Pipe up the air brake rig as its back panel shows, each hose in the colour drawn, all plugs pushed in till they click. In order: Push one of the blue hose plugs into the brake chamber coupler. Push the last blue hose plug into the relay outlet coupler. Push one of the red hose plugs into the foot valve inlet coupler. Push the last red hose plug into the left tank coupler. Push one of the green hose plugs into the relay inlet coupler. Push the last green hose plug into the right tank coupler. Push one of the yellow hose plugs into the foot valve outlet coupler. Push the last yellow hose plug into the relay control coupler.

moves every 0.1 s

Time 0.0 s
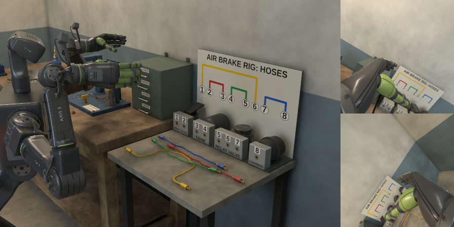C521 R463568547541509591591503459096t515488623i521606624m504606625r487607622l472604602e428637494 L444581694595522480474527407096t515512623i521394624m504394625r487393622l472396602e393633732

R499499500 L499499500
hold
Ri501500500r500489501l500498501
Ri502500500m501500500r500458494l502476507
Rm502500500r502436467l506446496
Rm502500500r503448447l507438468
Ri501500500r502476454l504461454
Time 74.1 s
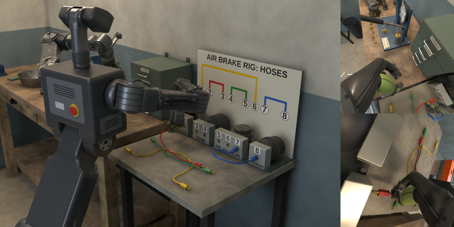C521 R502682690454581535522549416000t516537625i525550626m506547626r490543556l478542551e527623621 L444625704560580505559460430016t515469624i523438626m506438625r490460566l479461559e364582715

R504499502
R504498502
R504498502
R504499502500501501500
R504499502
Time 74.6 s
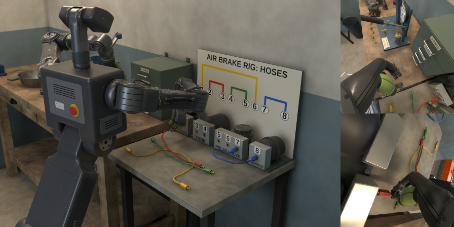C521 R504682692454581535521549415000t516537625i525550626m506547626r490543556l478542551e526623623 L444625704560580505559460430016t515469624i523438626m506438625r490460566l479461559e364582715

R504499502
R504498503
R504499503
R504499502
R504499502
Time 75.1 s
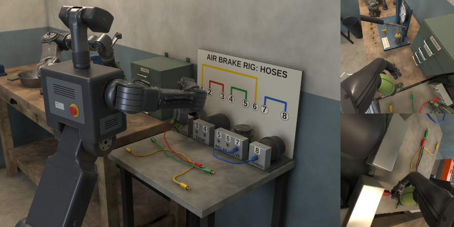C521 R506682694453581535520548415000t516537625i525550626m506547626r490543556l478542551e524622624 L444625704560580505559460430016t515469624i523438626m506438625r490460566l479461559e364582715

R506499503
R507499503
R508498504
R507499504
R508498503
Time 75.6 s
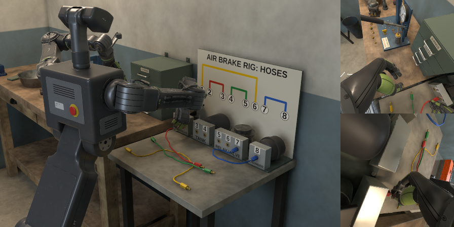C521 R508682696453581535520548415000t516537625i525550626m506547626r490543556l478542551e522622626 L444625704560580505559460430016t515469624i523438626m506438625r490460566l479461559e364582715

R509498504
R510498505
R511498505
R513498506
R514498507
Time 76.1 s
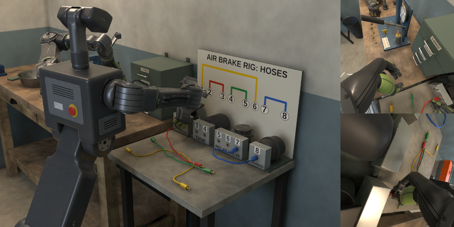C521 R509682697452581534521548415000t516537625i525550626m506547626r490543556l478542551e521621628 L444625704560580505559460430016t515469624i523438626m506438625r490460566l479461559e364582715

R514498507
R515498506
R516498507
R518498508
R519498508
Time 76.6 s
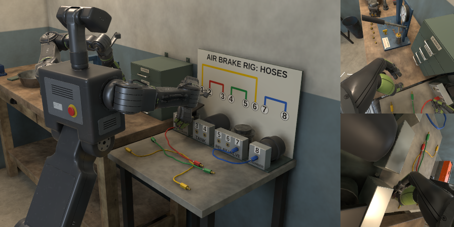C521 R510682698451581533521548415000t516538625i525551626m506547625r490543556l478542551e519621630 L443625703560580505559460430016t515469624i523438626m506438625r490460566l479461559e364582715

R519498508
R503501501500500500500i490473485
hold
hold
hold
